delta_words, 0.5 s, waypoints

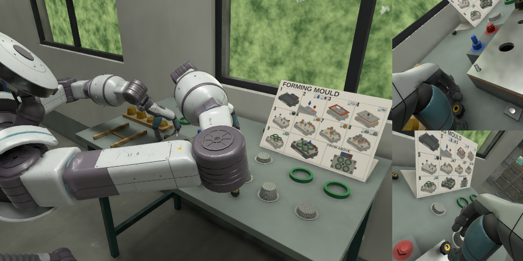R 77 507 1003, 0 100 0, 98 0 -19, 36, tips 21 30 153, 34 86 155, 9 86 155. L -152 629 1231, 0 100 -1, -94 0 -34, 41, tips 22 -27 153, 34 -89 154, 9 -89 154. Base. Camera 1511, -1 44 90, 100 3 0

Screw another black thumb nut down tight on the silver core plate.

R right 0 open 1t500500500i500500500m500500500 L right 0 close 13t500494500i500505500m500508500 B500500500
